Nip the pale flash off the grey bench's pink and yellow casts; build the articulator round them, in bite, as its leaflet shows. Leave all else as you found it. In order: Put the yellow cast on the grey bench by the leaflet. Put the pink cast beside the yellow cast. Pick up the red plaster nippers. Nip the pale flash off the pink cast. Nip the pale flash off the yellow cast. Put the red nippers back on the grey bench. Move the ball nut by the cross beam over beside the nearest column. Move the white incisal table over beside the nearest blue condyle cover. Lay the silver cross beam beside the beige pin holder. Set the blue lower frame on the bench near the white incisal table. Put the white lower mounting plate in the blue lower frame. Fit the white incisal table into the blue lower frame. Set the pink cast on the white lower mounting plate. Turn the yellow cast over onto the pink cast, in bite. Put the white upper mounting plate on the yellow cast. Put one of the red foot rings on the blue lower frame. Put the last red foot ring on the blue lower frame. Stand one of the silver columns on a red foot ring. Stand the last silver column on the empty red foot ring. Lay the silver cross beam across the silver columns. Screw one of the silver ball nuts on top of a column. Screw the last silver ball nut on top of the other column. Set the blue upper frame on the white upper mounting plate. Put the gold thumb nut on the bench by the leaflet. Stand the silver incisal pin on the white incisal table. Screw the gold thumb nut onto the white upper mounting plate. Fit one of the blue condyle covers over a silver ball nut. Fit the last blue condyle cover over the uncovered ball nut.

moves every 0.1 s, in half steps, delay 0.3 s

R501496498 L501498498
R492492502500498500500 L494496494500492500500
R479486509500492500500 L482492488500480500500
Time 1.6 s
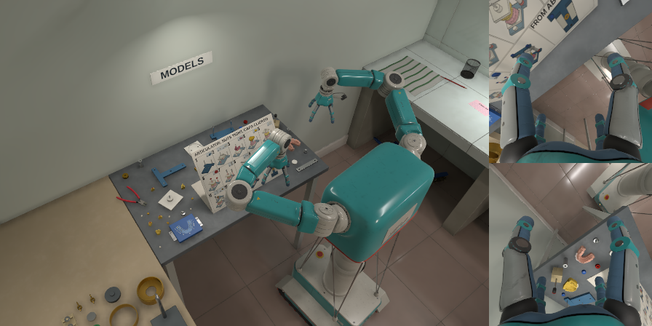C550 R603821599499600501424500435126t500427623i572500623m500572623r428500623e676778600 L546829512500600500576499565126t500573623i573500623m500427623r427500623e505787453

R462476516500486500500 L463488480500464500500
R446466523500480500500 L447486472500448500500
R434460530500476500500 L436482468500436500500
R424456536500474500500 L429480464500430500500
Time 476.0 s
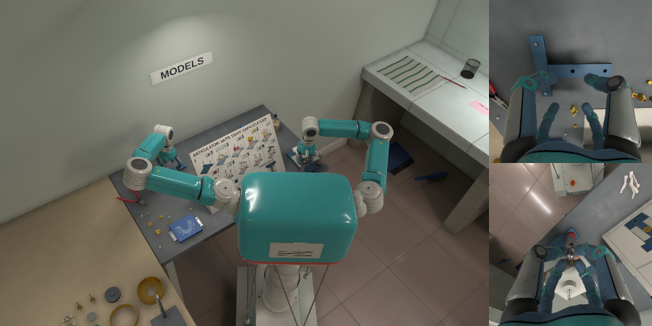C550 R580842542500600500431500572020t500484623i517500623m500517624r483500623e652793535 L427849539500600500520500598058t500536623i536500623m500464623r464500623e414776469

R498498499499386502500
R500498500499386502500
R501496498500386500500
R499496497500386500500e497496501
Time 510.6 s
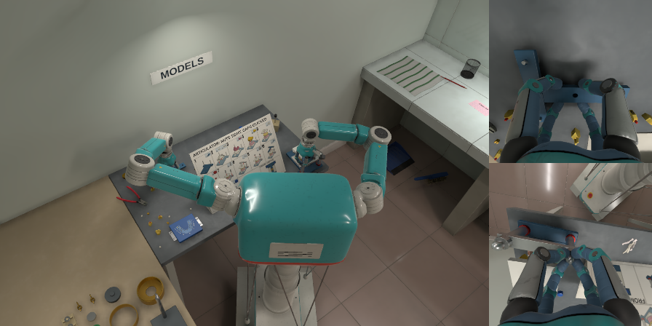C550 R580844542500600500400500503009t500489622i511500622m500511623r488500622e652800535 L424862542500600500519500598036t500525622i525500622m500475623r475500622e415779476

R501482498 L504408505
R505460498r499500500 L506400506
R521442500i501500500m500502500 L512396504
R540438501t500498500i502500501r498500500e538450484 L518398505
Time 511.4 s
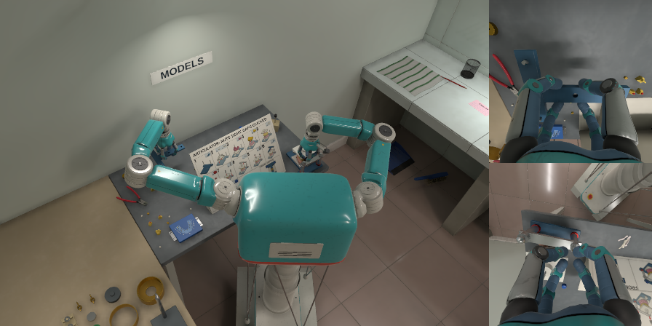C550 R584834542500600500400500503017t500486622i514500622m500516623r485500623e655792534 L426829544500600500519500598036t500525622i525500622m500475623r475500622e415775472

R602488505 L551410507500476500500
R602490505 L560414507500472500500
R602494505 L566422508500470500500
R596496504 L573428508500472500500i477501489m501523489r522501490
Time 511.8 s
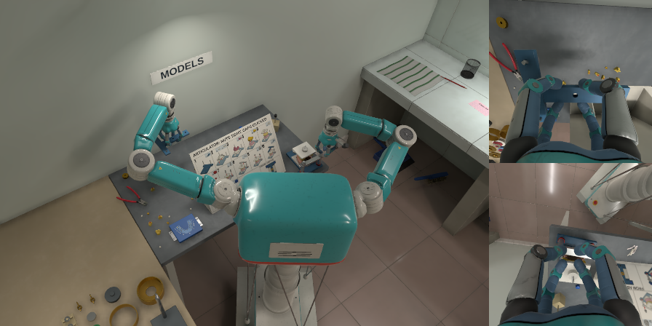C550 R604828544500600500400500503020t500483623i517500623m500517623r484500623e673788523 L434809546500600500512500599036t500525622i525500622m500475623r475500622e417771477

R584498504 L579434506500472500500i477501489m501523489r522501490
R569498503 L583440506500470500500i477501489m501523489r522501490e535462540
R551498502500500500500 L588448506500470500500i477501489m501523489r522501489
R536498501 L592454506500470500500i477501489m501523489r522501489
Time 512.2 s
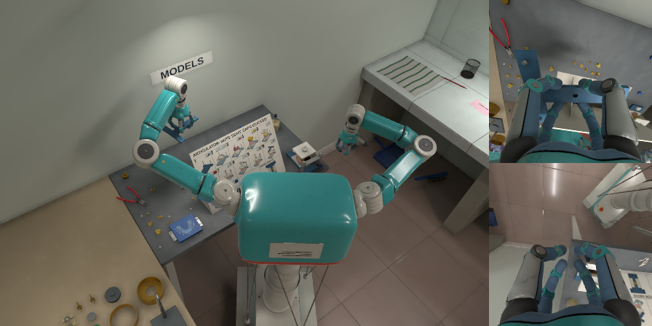C550 R626827545500600500400500503021t500483623i517500623m500517623r483500623e688788509 L448792548500600500491500600036t500525622i525500622m500475623r475500622e422766486

R521498500 L594462507500470500500i477501489m501523489r522501490
R510498499 L596468507500470500500i477501489m501523489r522501490
R504498500 L599474506500472500500i477501489m501523489r522501490
L600480504500472500500i477501489m501523489r522501490e555464532
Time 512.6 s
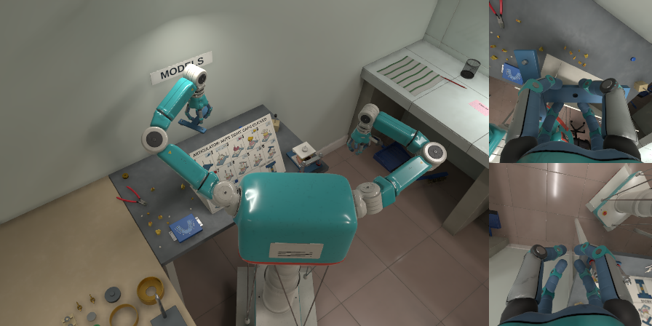C550 R638827546500600500400500503021t500483623i517500623m500517623r483500623e694787501 L467780549500600500469500595036t500525622i525500622m500475623r475500622e430758495

L600486504501470498500i477502489m501523489r522502490
R499498497 L600490504501470498500i477502489m501523489r522502490
L599496506498470499500i477502489m501523489r522502490
L601500507498470499500i477502489m501523489r522502490
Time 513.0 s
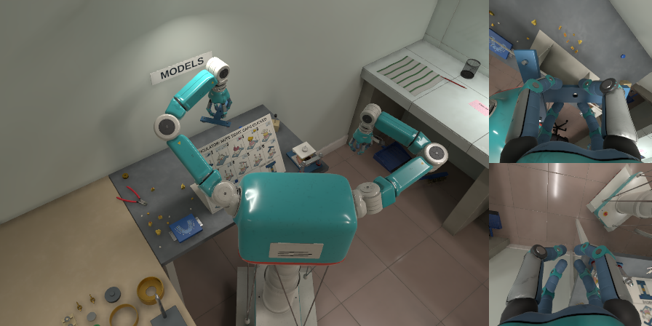C550 R640827547500600500400500503021t500483623i517500623m500517623r483500623e694787500 L489775551499600500449500586036t500525622i525500622m500475623r475500622e442750503

L602506505500470500500i477502489m501523489r522502490
L600512504500472500500i477502489m501523489r522502490
L597516505501472498500i477502489m501523489r522502490
L597520505501470498500i477502489m501523489r522502490e576488518
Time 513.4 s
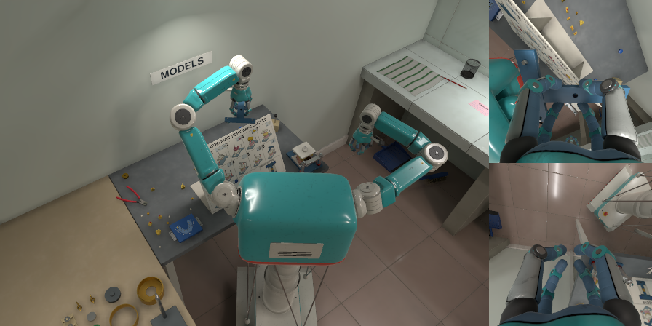C550 R640827547500600500400500503021t500483623i517500623m500517623r483500623e694787500 L511775552500600499431501572036t500525622i525500622m500475623r475500622e456745511

L597524505500470500500i477502489m501523490r522502490e580492516
L595530506500472500500i477502489m501523490r522502490e579500518
L592536506500472500500i477502489m501523490r522502490
L589540507500470500500i477502489m501523489r522502490
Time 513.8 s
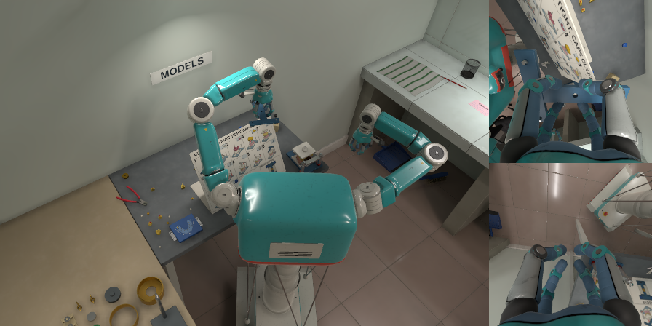C550 R640827547500600500400500503021t500483623i517500623m500517623r483500623e694787500 L533779554501600499417501555036t500525622i525500622m500475623r475500622e472742516

L588544506501470498500i477502489m501523489r522502490
L585550507501476498500i477502489m501523489r522502490
L580558507500486500500i477502489m501523489r522502490
L575564509500494500500i477502489m501523489r522502490
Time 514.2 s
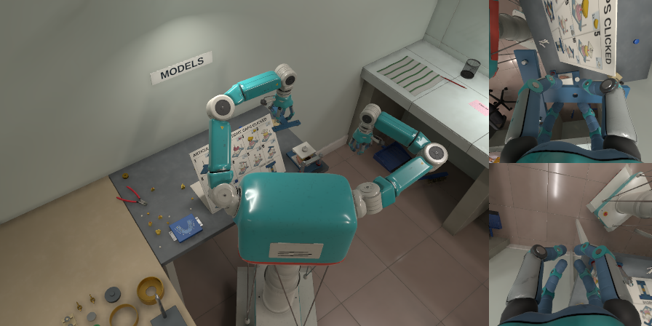C550 R640827547500600500400500503021t500483623i517500623m500517623r483500623e694787500 L553788555500600499406500535037t500525622i525500622m500475623r475500622e490743520

L569570507i477502489m501523489r522502490
L560576507i477502489m501523489r522502490
L551582507i477502489m501523489r522502490
L539582507i477502489m501523489r522502490e534554521
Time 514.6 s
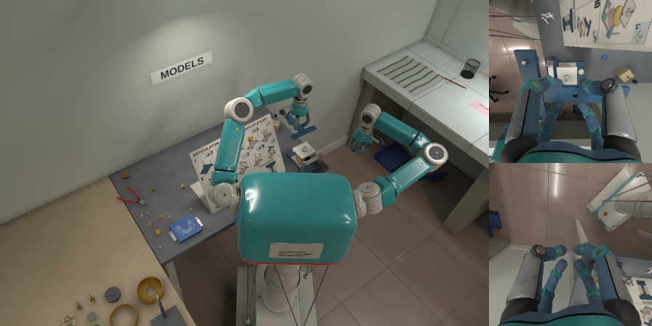C550 R640827547500600500400500503021t500483623i517500623m500517623r483500623e694787500 L571801557500600499403500523037t500525622i525500622m500475623r475500622e506750523

L525574504i477502489m501523489r522502490e517554523
L514562503i477502489m501523489r522502490e507546520
L506548501i477502489m501523489r522502490e500532513
L503532499i477502489m501523489r522502490
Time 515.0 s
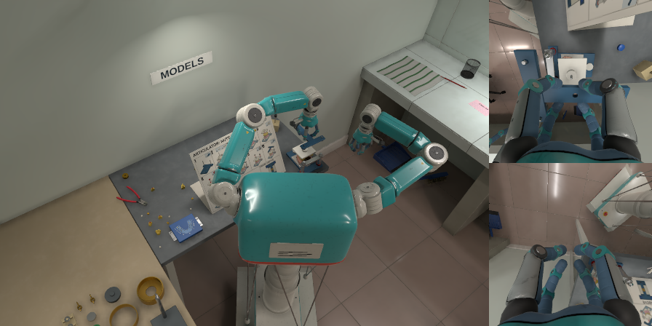C550 R640827547500600500400500503021t500483623i517500623m500517623r483500623e694787500 L582819559500600499403500523037t500525622i525500622m500475623r475500622e517761527

L499518497i477502489m501523489r522502490
L499508497500498500500i477502489m501523489r522502490
Li477502489m501523489r522502490
Li477502488m501523489r522503490
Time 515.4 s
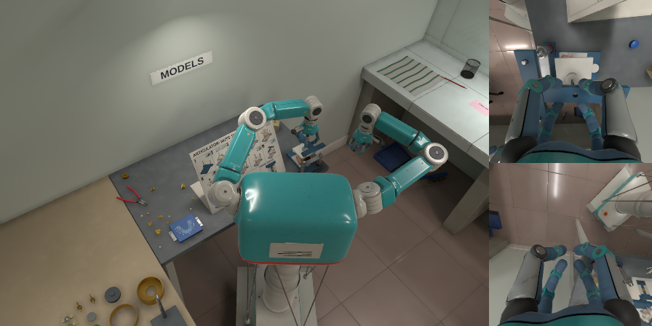C550 R640827547500600500400500503021t500483623i517500623m500517623r483500623e694787500 L584831560501600499403501524037t500525622i525500622m500475623r475500622e518768530

Li477502488m501523489r522503490
Li477503489m501523489r522503490
Li477503489m501523489r522503490
Li477503489m502523489r522503490
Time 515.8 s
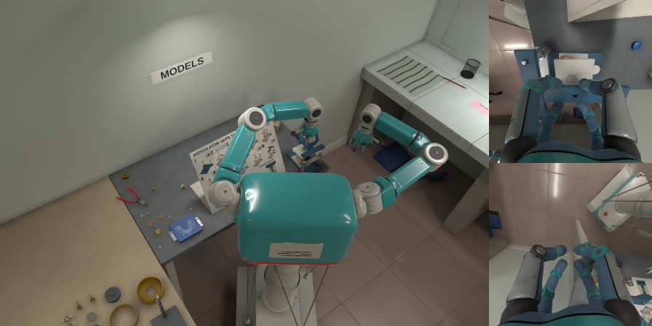C550 R640827547500600500400500503021t500483623i517500623m500517623r483500623e694787500 L584832560501600499403501523037t500525622i525500622m500475623r475500622e518769530

Li477503489m502523489r522503490
Li477503489m502523489r522503490
Li477503489m502523489r522503490
Li477503489m502523489r522503490
L500496496i477503489m502523489r522503490
Li477503489m502523489r522503490
Li477503489m502523489r522503490
Li477503489m502523489r522503490
Li477503489m502523489r522503490
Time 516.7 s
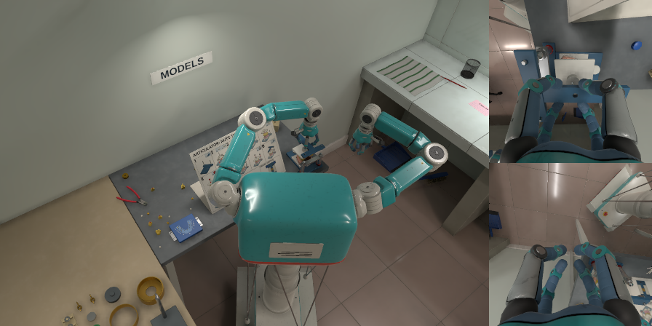C550 R640827547500600500400500503021t500483623i517500623m500517623r483500623e694787500 L584832559501600499403501523037t500525622i525500622m500475623r475500622e518769530

Li477503489m502523489r522503490
L501500498500502500500i477503489m502523489r522503490
L504508497i477503489m502523489r522503490
L505516498498502499500i477503489m502523489r522503490
L503518499i477503489m502523489r522503490
L500516500i477503489m502523489r522503490
L501514498i477503489m502523489r522503490
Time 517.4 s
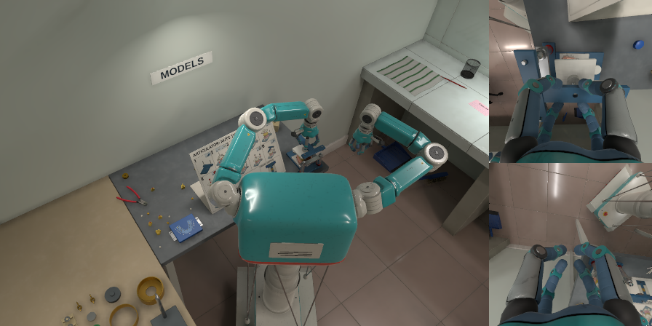C550 R640827547500600500400500503021t500483623i517500623m500517623r483500623e694787500 L585834559501600499403501524037t500525622i525500622m500475623r475500622e518769530

L501508498i477503489m502523489r522503490
L501504498i477503489m502523489r522503490
Li477503489m502523490r522503490
L499498497i477503489m502523490r522503490
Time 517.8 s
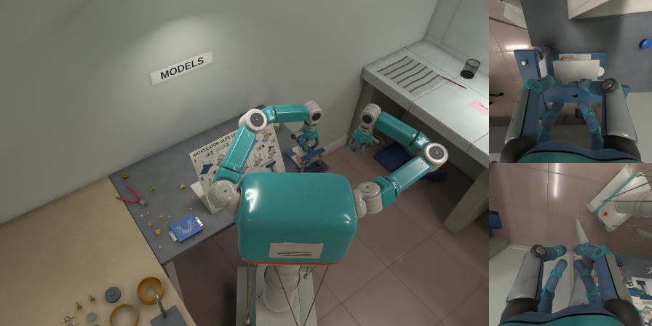C550 R640827547500600500400500503021t500483623i517500623m500517623r483500623e694787500 L585838559501600498403502524037t500525622i525500622m500475623r475500622e519772531

Li477503489m502523490r522503490
Li477503489m502523489r522503490
Li477503489m502523489r522503490
Li477503489m502523489r522503490
L500498496i477503489m502523489r522503490
L500500496i477503489m502523489r522503490
L500500496i477503489m502523489r522503490
L499502497i477503489m502523489r522503490
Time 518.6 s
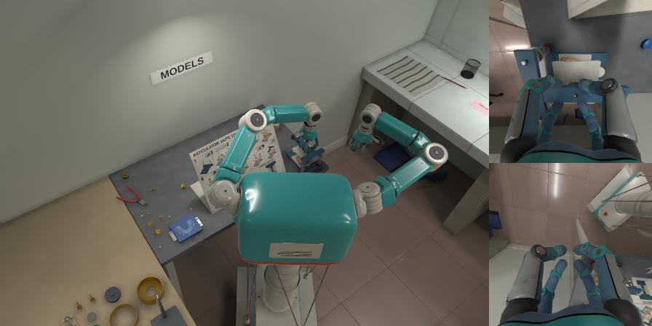C550 R640827547500600500400500503021t500483623i517500623m500517623r483500623e694787500 L585839559501600498403502524037t500525622i525500622m500475623r475500622e519772531

L499502497i477503489m502523490r522503490
L499504497i477503489m502523490r522503490
L501504498i477503489m502523490r522503490
L501502498i477503489m502523489r522503490
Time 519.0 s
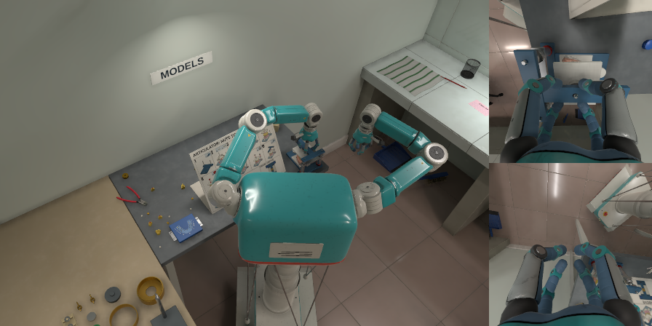C550 R640827547500600500400500503021t500483623i517500623m500517623r483500623e694787500 L585840559501600498403501524037t500525622i525500622m500475623r475500622e519773531

L499500497i477503489m502523489r522503490
L499500497i477503489m502523489r522503490
Li477503489m502523490r522503490
Li477503489m502523490r522503490
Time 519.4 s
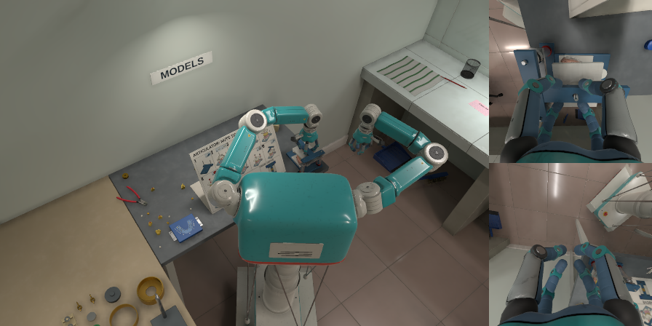C550 R640827547500600500400500503021t500483623i517500623m500517623r483500623e694787500 L585841559501600498403502524037t500525622i525500622m500475623r475500622e519773532

Li477503489m502523490r522503490
Li477503489m502523490r522503490
Li477503489m502523490r522504490
L499500497t500485494i479502490m502521491r520502491
Lt500493498i490502497m501510497r509502497
Lt500501500i501500500m500499500r500500501
Lt500502500i502500500m500498500r498500500
Lt500503500i502500500m500498500r498500500
Lt500503500i503500500m500497500r497500500
Lr498500500
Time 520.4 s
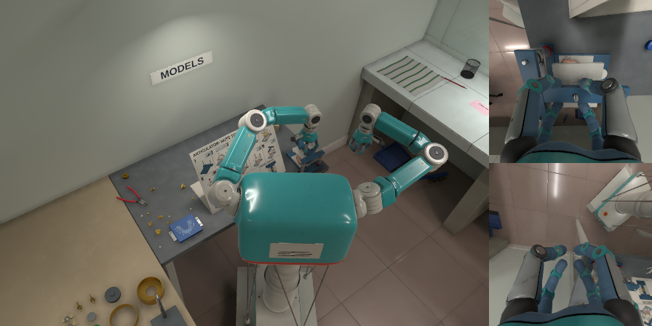C550 R640827547500600500400500503021t500483623i517500623m500517623r483500623e694787500 L585841559501600498403502524040t500527623i527500623m500473623r473500623e519773532

hold
L500496500
hold
Lm500498500r499500500
L499486497t500501500i501500500
L499470497r498500500
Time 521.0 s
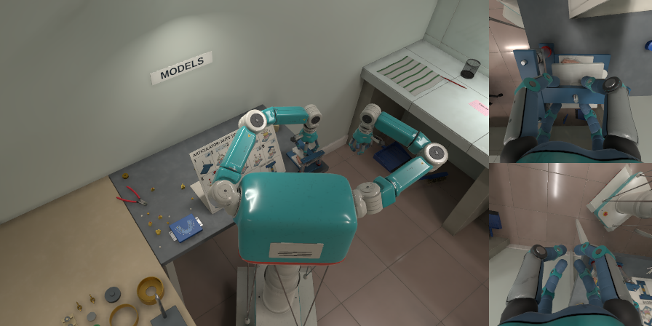C550 R640827547500600500400500503021t500483623i517500623m500517623r483500623e694787500 L585842559501600498403502524046t500530623i530500623m500470623r470500623e519774532

L497450496
L492434493t500501500i501500500
L482418491
L471408487
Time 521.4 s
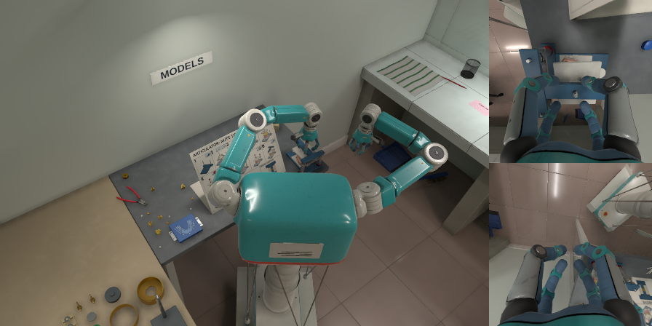C550 R640827547500600500400500503021t500483623i517500623m500517623r483500623e694787500 L585838559501600498403502524049t500531623i531500623m500468623r469500623e519772531

L458406482
L447410480
L435418481
L427426479
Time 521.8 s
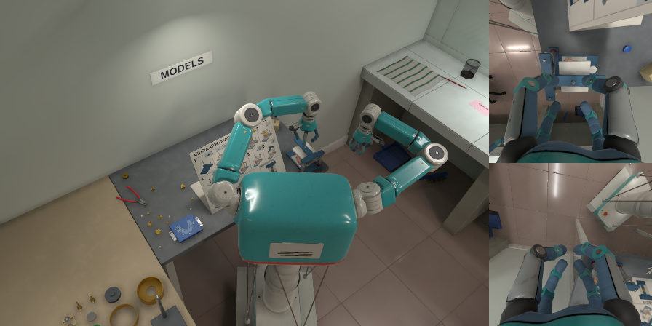C550 R640827547500600500400500503021t500483623i517500623m500517623r483500623e694787500 L580820557501600498403502524050t500532623i531500623m500468623r468500623e514763529

L420434480
L415442481
L412450482
L407454482
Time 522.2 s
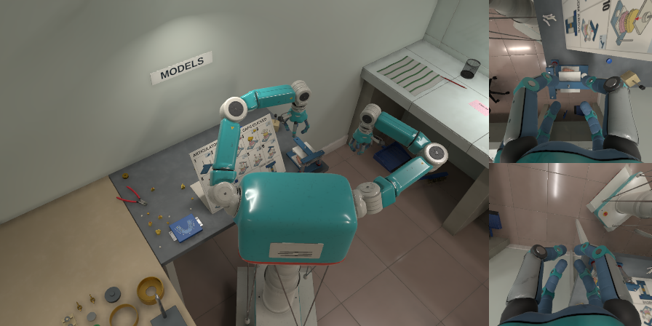C550 R640827547500600500400500503021t500483623i517500623m500517623r483500623e694787500 L566803553501600499403502524050t500532623i531500623m500468623r468500623e500752526

L405458483
L402464484
L402470484
L399476484
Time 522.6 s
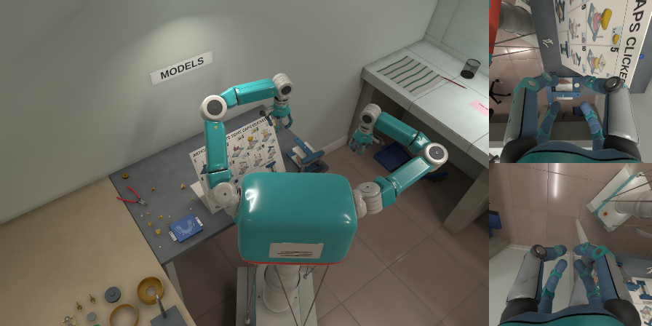C550 R640827547500600500400500503021t500483623i517500623m500517623r483500623e694787500 L546793549501600499403502524050t500532623i531500623m500468623r468500623e481746522

L399480484
L398484486
L398488486502500501500
L397490488
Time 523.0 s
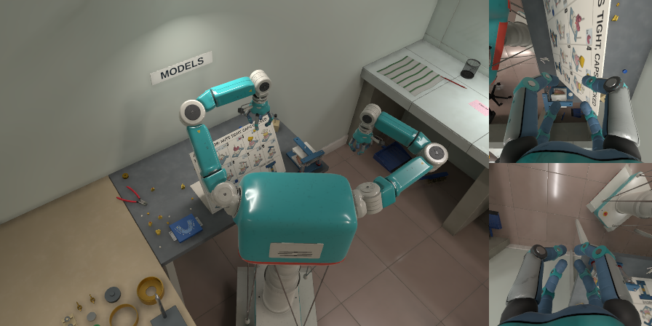C550 R640827547500600500400500503021t500483623i517500623m500517623r483500623e694787500 L524787546501600499403502524050t500532623i531500623m500468623r468500623e462745515

L397494488501498503500
L397498488e437522448
L397502488502498501500
L397504488
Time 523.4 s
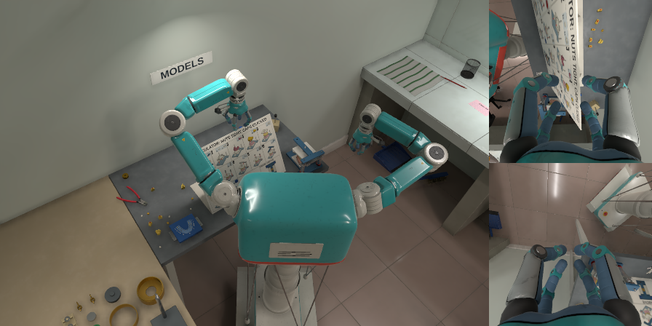C550 R640827547500600500400500503021t500483623i517500623m500517623r483500623e694787500 L502785544501600500403501524050t500532623i531500623m500468623r468500623e445749505

L397508488501500503500
L398510491501500503500
L398514491502498501500
L398516491502498501500
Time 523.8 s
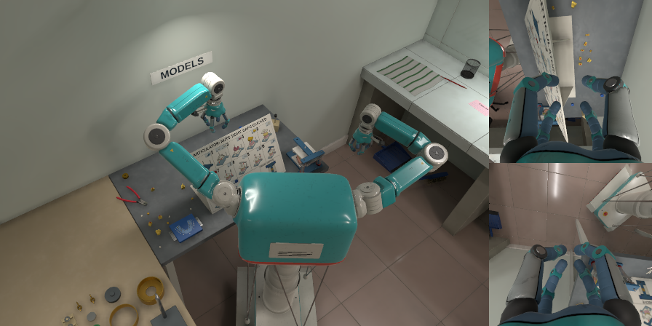C550 R640827547500600500400500503021t500483623i517500623m500517623r483500623e694787500 L479786542500600501403500523050t500532623i531500623m500468623r468500623e431755494

L399520489
L401524490503500504500
L402528493503498504500
L402530493
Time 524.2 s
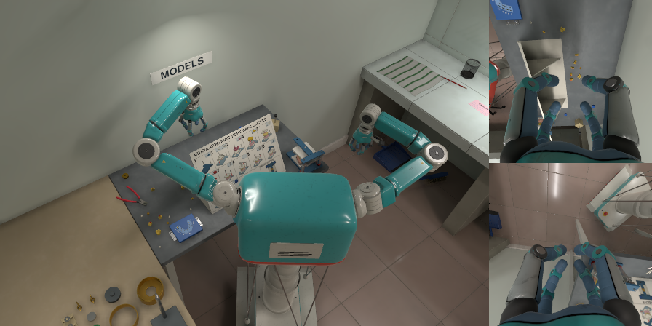C550 R640827547500600500400500503021t500483623i517500623m500517623r483500623e694787500 L457790540500600502402499522050t500532623i531500623m500468623r468500623e422763483

L405532492502498501500
L405536492
L406540493
L408544494502500501500
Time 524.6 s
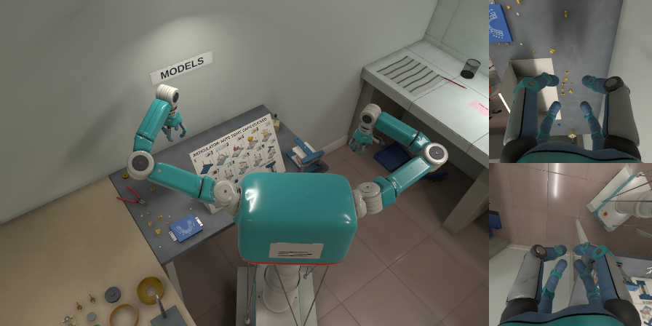C550 R640827547500600500400500503021t500483623i517500623m500517623r483500623e694787500 L435796539498600503402498521050t500532623i531500623m500468623r468500623e417770474

L410548495504498502500
L412550494
L415556493503498504500
L419560495
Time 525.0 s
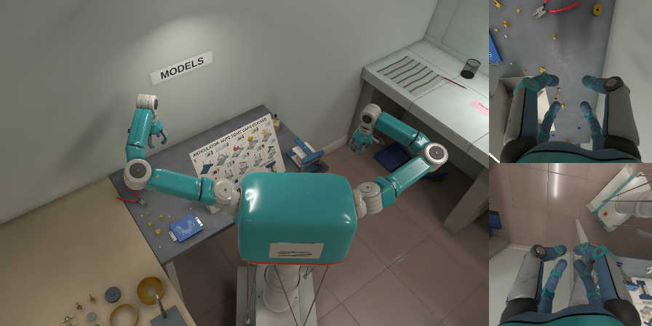C550 R640827547500600500400500503021t500483623i517500623m500517623r483500623e694787500 L414806538498600504402497520050t500532623i531500623m500468623r468500623e415774467

L423564495
L427568497502500501500
L433574498
L439580499
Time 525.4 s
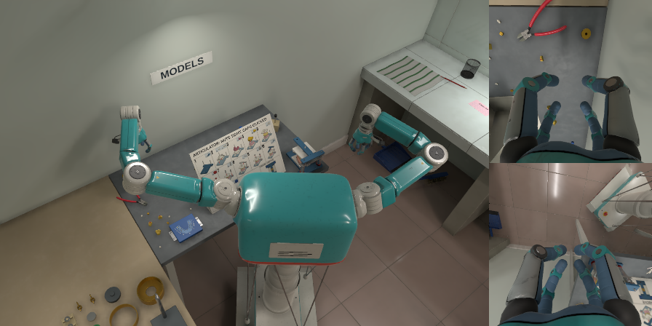C550 R640827547500600500400500503021t500483623i517500623m500517623r483500623e694787500 L394821537497600505402496519050t500532623i531500623m500468623r468500623e414776464

L451576499
L466568500
L479556500502498501500
L490542501
